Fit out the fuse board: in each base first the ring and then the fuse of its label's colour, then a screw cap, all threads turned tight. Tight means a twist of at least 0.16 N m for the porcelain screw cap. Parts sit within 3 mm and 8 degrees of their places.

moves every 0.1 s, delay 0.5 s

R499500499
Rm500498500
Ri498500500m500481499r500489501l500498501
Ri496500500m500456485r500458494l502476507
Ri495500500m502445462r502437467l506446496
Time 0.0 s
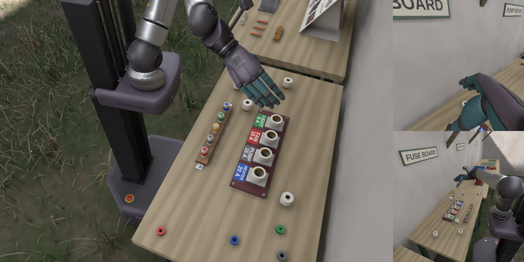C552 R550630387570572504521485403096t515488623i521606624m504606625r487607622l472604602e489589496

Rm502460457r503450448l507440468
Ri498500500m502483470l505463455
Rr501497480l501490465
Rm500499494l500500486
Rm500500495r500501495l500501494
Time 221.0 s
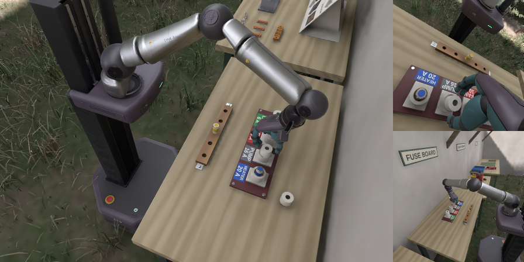C552 R560688379517598488420521556051t515514624i524580625m506580625r490540565l478540558e515614433

R507494471500435501500
R507496471499435501500
R508499471499435500500
R508501472499435500500
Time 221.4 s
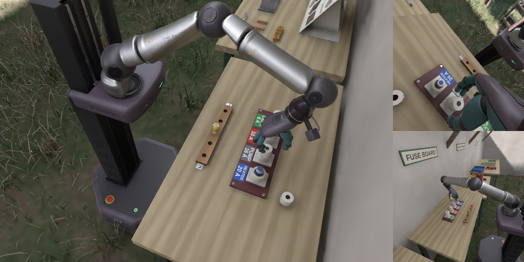C552 R562680371522598500402522501052t515514624i524580625m506580625r490540566l479540559e514612433

R508503472499435500500
R508505472499435500500e484479484
R508507472499435499500e483480475
R508510473500435499500
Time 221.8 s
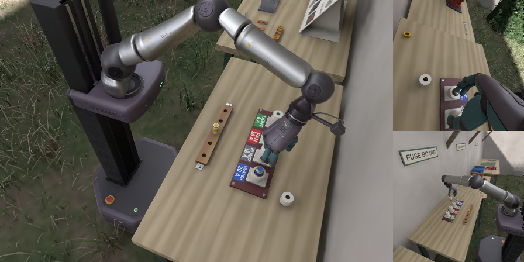C552 R565678363516598514424521439052t515514624i524580625m506580625r490540566l478539560e512608434

R508513473500436499500
R508517474499437499500
R508522475499441499500
R507525479499449498500
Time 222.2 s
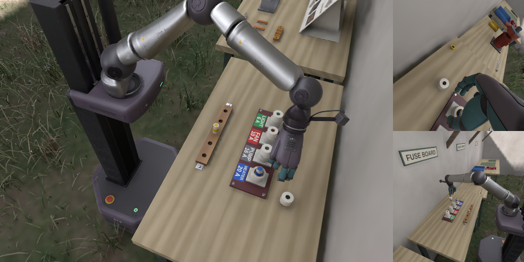C552 R567679354503598521481521404052t515514624i524580625m506580625r490540566l478539560e507601432

R505527484500461498500
R503526490500474498500
R501520494
R500514498500493499500
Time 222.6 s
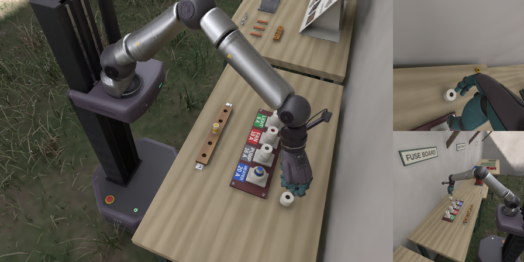C552 R569683347490597520539522411052t515514624i524580625m506580625r490540566l478539560e502596419

hold
hold
hold
hold
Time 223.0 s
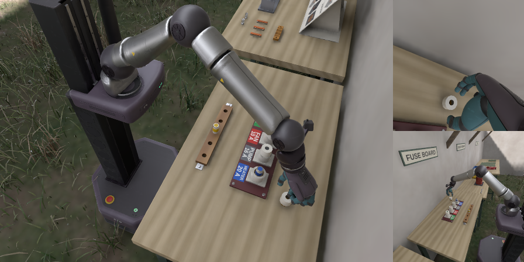C552 R572692341483598512577521440052t515514624i524580625m506580625r490540566l478539560e498599404

hold
R498505500500501500500t500502500i500499500
R498511500t501509499i499496499m500496499r500500499l500500499
R498516500t500503500i500498500m500499500r500500501
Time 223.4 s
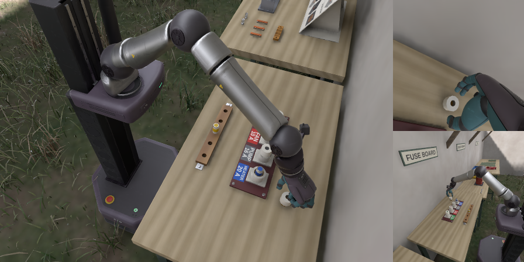C552 R572695341483598512580521444052t515514624i524580625m506580625r490540566l478539560e497600401

R499517500t501510499i500494500m500495500r500500498l501501498
R499514500t500502500i500499500m500499500r500500501l501500500
R499510500t500498500m500499500
Rr500500501l500500501
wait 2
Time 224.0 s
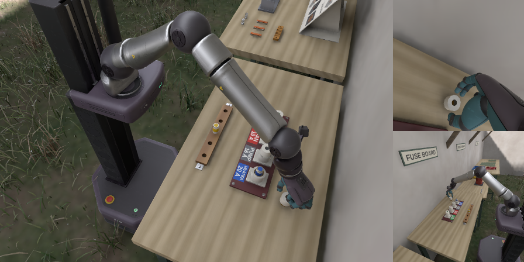C552 R571697341483598512579521443044t515519624i523577625m506578624r490540566l478539559e498601401

hold
Rt500510500i500490500m500490500
Rt500504500i500499500m500499500
Rt500503500i500498500m500497500
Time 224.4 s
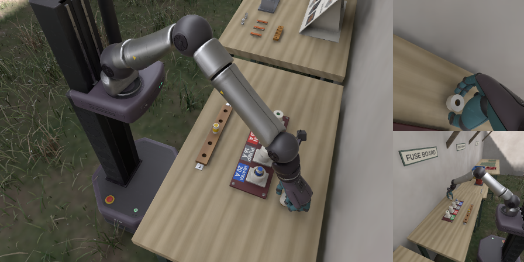C552 R571701340483598512579521443042t515519624i524576625m506576625r490540566l479539559e499603400

Rt500501500i500499500m500499500
Rt500508498i500494499m500495499r500500498l500500499
Rt501514497i499492499m500492498r500500497l500500497
R499495501t501516496i499492498r500500497l501500497
R499487501500499500500m500492498r500500497
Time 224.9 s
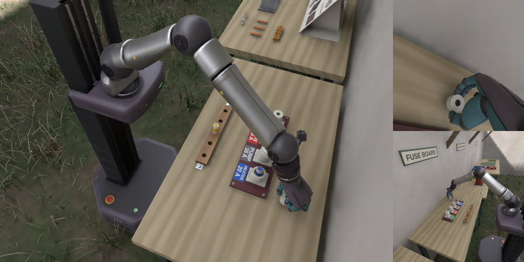C552 R571702340483598512579521443034t515523624i524571625m506571625r490540566l479539559e499603400

R498475503500491499500i499492499r500500497l501501498
R495463505500478499500t501515497m499492498r500500497l500500498
R492458509500463499500r500500497l500500498
R489459511500449500500i499492498r500500497l500500498
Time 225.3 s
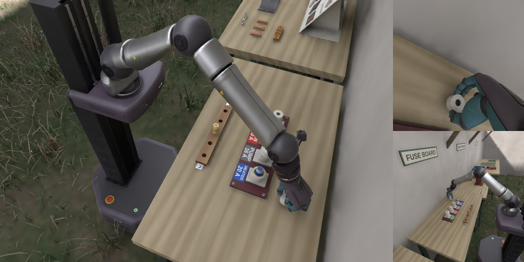C552 R571702340483598512579521443031t515525624i524570625m506571625r490540564l479539558e499603400

R488466514500440500500
R487472515501435499500r500501498l500501498
R487478516501434499500
R486482516501433499500e491517474
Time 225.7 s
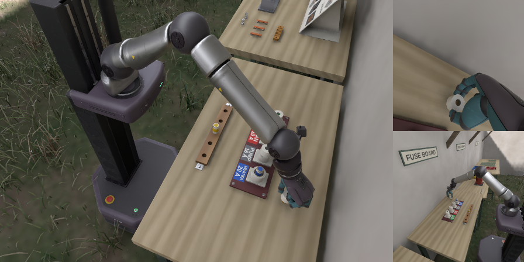C552 R571696341482598511584521449030t515525624i524570625m506570625r490540561l479540555e496600400

R486486515501433499500r499501499l500501499e500521479
R485488515501433499500e506524483
R485490515502433499500
R484492515502433500500r500501499
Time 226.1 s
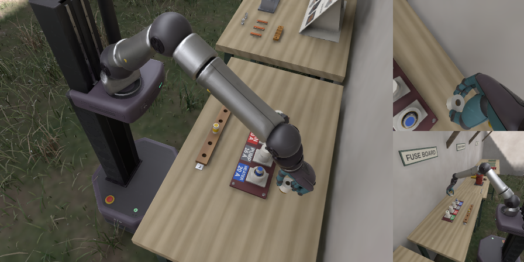C552 R568685344479598499598521503030t515525624i524570625m506570625r490540558l479540553e486597391

R484494515502433500500
R484496515501433501500
R484497515501434501500
R485498515501434501500
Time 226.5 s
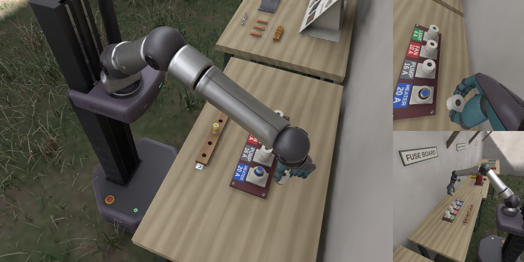C552 R564680348484598487578520560030t515525624i524570625m506570625r490541557l478541551e484601383

R485499515501434502500
R485500514501433502500
R487501513501439502500
R489503510501451502500e499493506
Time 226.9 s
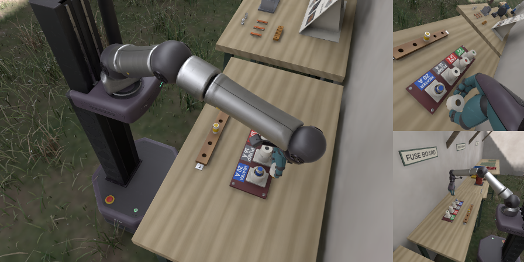C552 R560678352497598481519519596030t515525624i524570625m506570625r490542556l478542551e488608381

R491504508501463501500e490501489
R493504506500470501500e482514471
R494506505500475500500e479525462
R495510503500480500500e482530464
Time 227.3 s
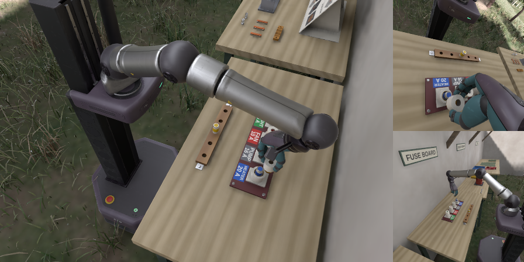C552 R556677356509598484452518586030t515525624i524570625m506570625r490542556l478542551e492609385

R497513502500486500500e488529473
R498513501e494521484
R499510501499496500500e498513491
Re499507496
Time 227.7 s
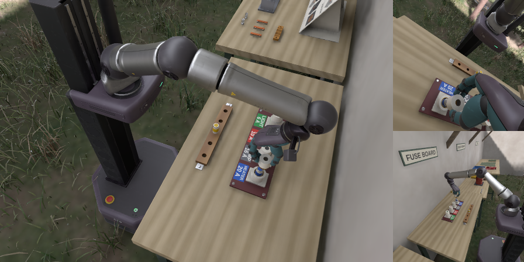C552 R553678360515599492413516546030t515525624i524570625m506570625r490542556l478542551e490608383

R499502501
hold
hold
hold
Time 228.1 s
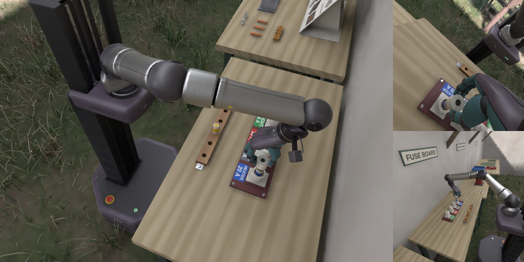C552 R552682360515599495406516529030t515525624i524570625m506570625r490542556l478542551e486616374

R500502501
R500504501
R500506501
R499507501
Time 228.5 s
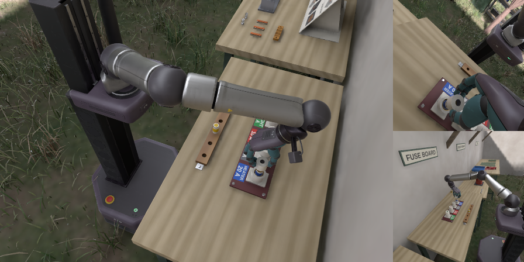C552 R552684360516599495405516528030t515525624i524570625m506570625r490542556l478542551e485618372

R499507501
R499507500
R499507500
R499507500
R499507501
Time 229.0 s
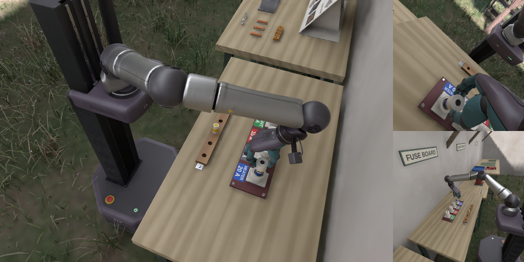C552 R552685361515599495405516528030t515525624i524570625m506570625r490542556l478542551e486618372

R499507501500500499500
R499506501
R499505500
R499503500
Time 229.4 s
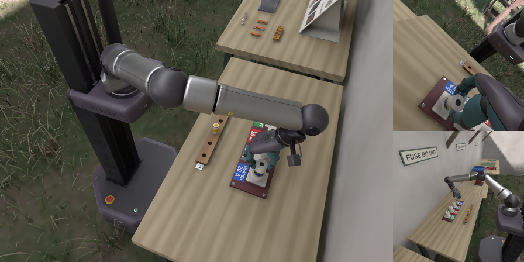C552 R552687360515599495405516528030t515525624i524570625m506570625r490542556l478542551e486619372

hold
hold
R499500501500509500500
R499500501500521500500t501518495i499491498m501491497r500501500
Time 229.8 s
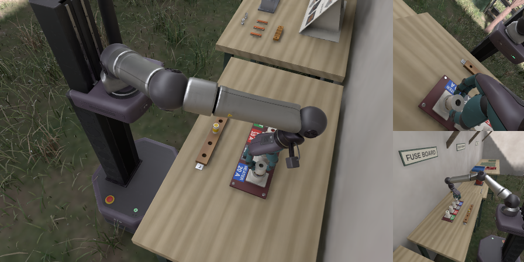C552 R552690361516599495405517528030t515525624i524570625m506570625r490542556l478542551e486620372

R500500501500542500500t502519495
R500500501500559500500t502521494i498489497m500489496
R500500501500572500500
R500500501500577500500t503520494e470498483
R501500501501580499500
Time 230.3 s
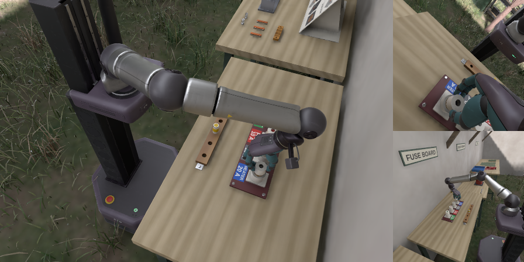C552 R552690361516599495406517529030t515525624i524569625m505570625r490542556l478542551e486620371

R501500501501580499500
R501500500501581499500
R501500500500581499500
R501500499500581499500
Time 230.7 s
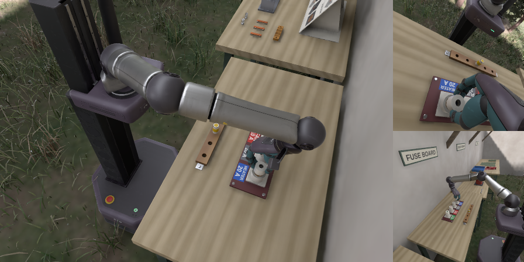C552 R552691360511599487433517572029t514525624i523569625m506569625r490543556l478542551e483621369

R501500499500581499500
R500500499500580499500
R500500499500580499500
R499500499500579499500
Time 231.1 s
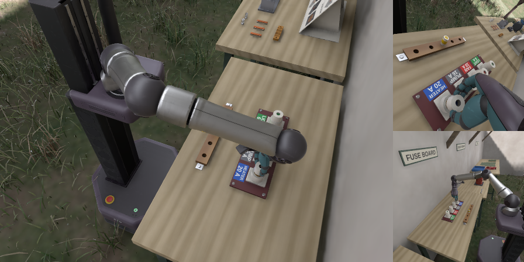C552 R552691361498598483510517598029t514525624i523569625m506569625r490543556l478542551e471617364

R499500499500578499500
R498500499499575499500t504521494m500490497
R498500499499573500500
R498499499499572500500e553480580
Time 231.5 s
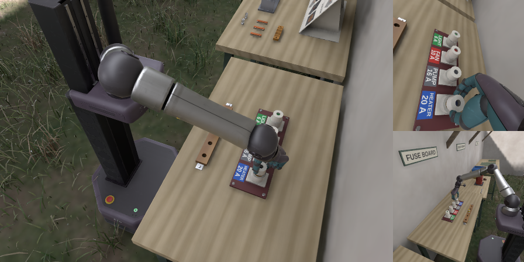C552 R552691361485598490581518556029t514525624i523569625m506569625r490543556l478542551e460603369

R498499499499572500500
R498499500499573500500
R497499500499576500500
R497499500499578501500
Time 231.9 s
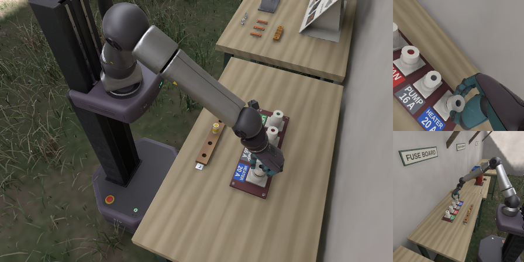C552 R552691361483598505596518477029t514525624i523568625m506569625r490543556l478542551e466586388

R498499501499580501500
R498499501499580502500
R498499502499580502500e541538507
R498500502500580501500
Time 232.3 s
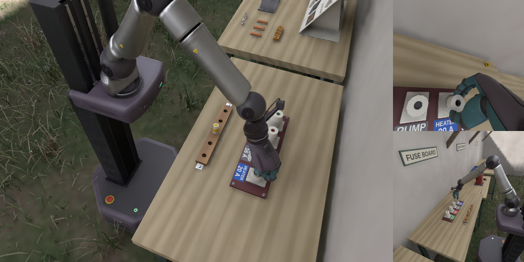C552 R552691360491598516553518417029t515525624i523569625m506569625r490543556l478542551e481581412

R498500502500580501500
R499500503500580501500
R499500503501580501500
R499500503501580500500
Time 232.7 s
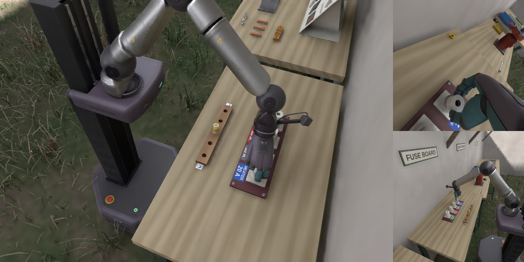C552 R552691360506598517473518405029t515525624i523568625m506569625r490543556l478542551e495588425

R500500503502580500500
R499500502502573500500e506526472
R499500501502557500500e513528491
R499500501501540500500e523536511
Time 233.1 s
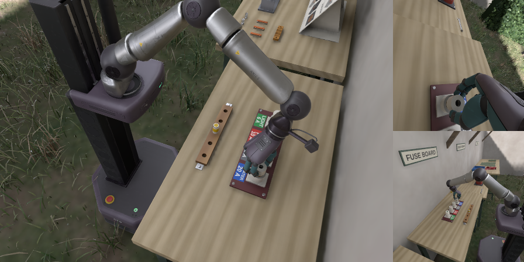C552 R552691360516598506411517459029t514525624i523569625m506569625r490543556l478542551e505600423

R500500501501527500500e527543522
R500499501
hold
R500499501500502499500
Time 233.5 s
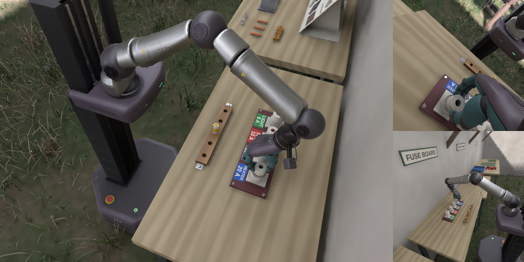C552 R552691361516598492410517540029t515525624i523569625m506569625r490543556l478542551e510609414

hold
hold
hold
R499499500500497500500t502514497i499493499m500493498e502505501
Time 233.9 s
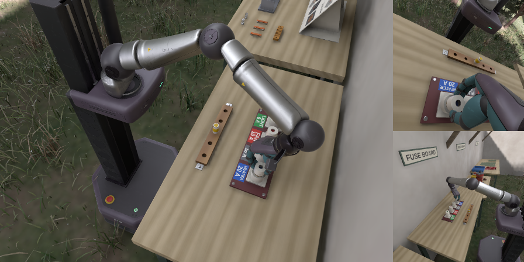C552 R552692361511599488431516571029t515525624i523568625m506569625r490543556l478542551e516620418

R499499500500491500500t500503500i500498500m500498500
R499499500500480500500t500498500i500501500m500501500
R498500499500466500500t500497500i500503500m500504500
R498500499500450499500t499495500i500505500m500506500r500500501l500500501
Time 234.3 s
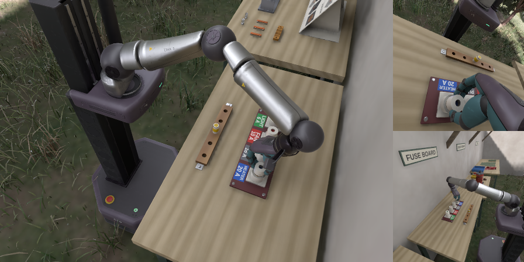C552 R552691361511599488433517572029t515525624i523569625m506569625r490543556l478542551e517622419

R498500499500437499500t499495500i500506500r500498503l500500503
R499499499500428500500t499497500i500503500r500497504l500499503e500487543
R499499498499423500500r500497504l501498505
R499498498499422500500r500499506
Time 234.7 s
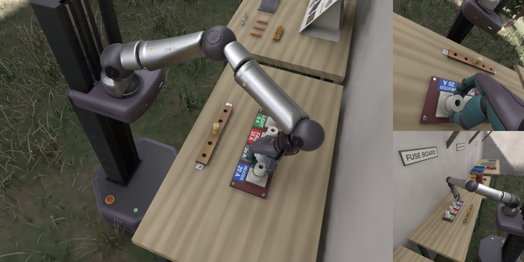C552 R552691361512599489427517567032t516523625i523570626m506570625r490543556l478542551e517623420

R499498498499421500500l500500503e486470543
R499498499499421501500l500500502
R500499499499421501500r500500502l500500502
R500499499499421500500r500500501
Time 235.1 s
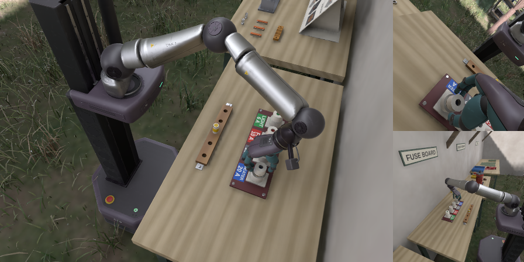C552 R552692361518598498403518515043t515518624i523576626m506576625r490541559l478541554e518620429

R500500499500421500500
R500500499500421500500l501499501
R500500500500422500500
R501499501499423499500
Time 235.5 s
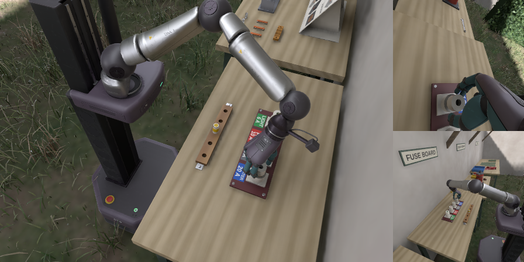C552 R552691361515598512424519438043t515518624i523576626m506576625r490540565l478540558e514611443

R501498501499424498500
R501497501499425498500
R501496500500425498500
R501495501500424499500
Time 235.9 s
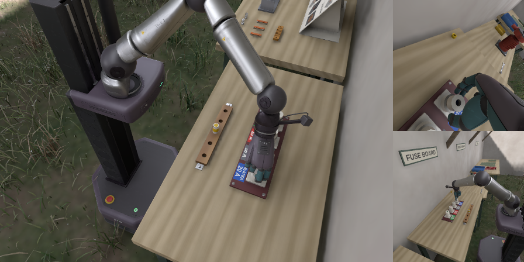C552 R552692361500598520496520402043t515518624i523576626m506576625r490540566l479539559e503596442

R501495501500423498500e464510429
R501496501501422498500
R500497501501422498500
R499498501502421499500
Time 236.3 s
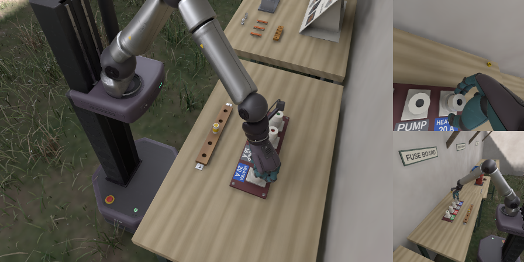C552 R552693361485598514569520430043t515518624i523576626m506576625r490540566l479539560e488584421

R498498501501421499500
R497499501501421500500
R496499501501422500500
R496499501501422500500
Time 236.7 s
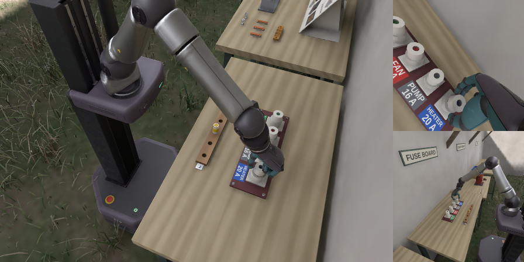C552 R552692361479598501597521492043t515518624i523576626m506576625r490540566l479539560e477584399

R496499501500422500500
R497499500500422500500
R497500500500422501500
R497500500499422501500
